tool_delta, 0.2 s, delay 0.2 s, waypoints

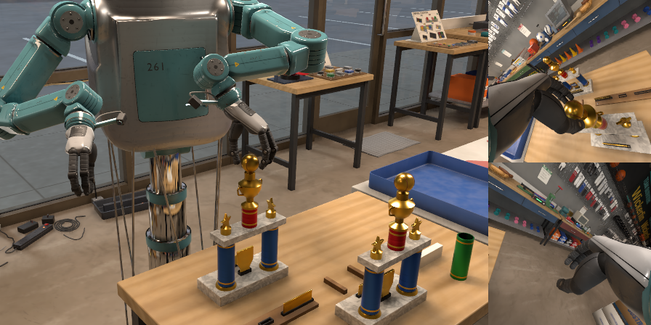R -326 459 1022, 11 94 -32, 4 -33 -94, 34, tips 15 22 124, 21 71 125, 4 72 125. L 19 440 1142, 0 100 -1, -93 0 36, 48, tips 15 -15 125, 22 -78 125, 4 -78 125. Base. Camera 781, 0 36 93, 100 -1 0

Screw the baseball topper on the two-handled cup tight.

R500499501500500500501t500500500i500500500m500500500 L499501501500499494500t500500500i500500500m500501500
